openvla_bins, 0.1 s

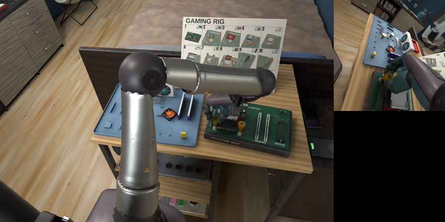R 172 28 865, 8 68 73, -82 -37 43, 13, tips 13 32 124, 25 58 125, 6 62 125, -10 40 61, -21 40 55. Base. Camera 774, -8 -68 -73

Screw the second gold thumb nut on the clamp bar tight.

128 128 128 129 139 140 0 128 128 128 128 128 128 128 127 128 128 128 127 128 128 128 128 128 128
